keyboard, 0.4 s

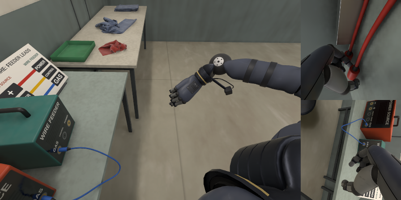R 107 443 437, -42 77 47, -60 14 -79, 22, tips 15 21 124, 15 73 126, 6 43 74, -10 40 66, -21 39 59. L -849 644 -396, -4 75 -66, 100 0 -7, 18, tips 15 -24 124, 15 -69 125, 7 -44 74, -10 -40 66, -21 -39 60. Base. Head -31 46. Camera 662, 0 72 70, 100 0 0

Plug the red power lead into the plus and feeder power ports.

L> x8 thumb 0 -5 0 index 0 5 0
